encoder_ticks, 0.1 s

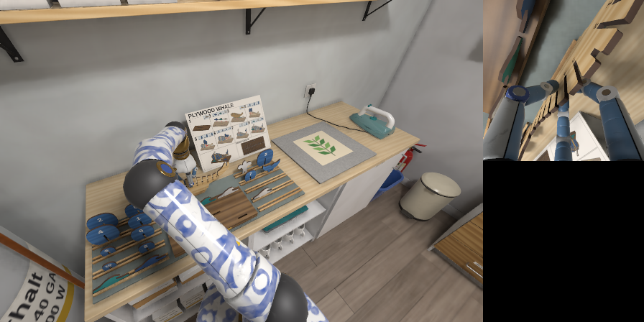R joints -34 54 -55 79 45 69 -25, 607 26 98, 0 0 -100, 100 0 0, 16, tips 0 -16 146, 14 8 146, -14 8 147. Torso joints 521. Base. Camera 12 110 731, 64 -36 -68, -50 -87 0
1663,2667,1427,2949,2559,2838,1767,16,0,-16,146,14,8,146,-14,8,147,521,0,0,2048

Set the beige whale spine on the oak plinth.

1664,2682,1437,2961,2573,2812,1758,8,0,-12,146,10,6,146,-9,5,147,521,0,0,2048
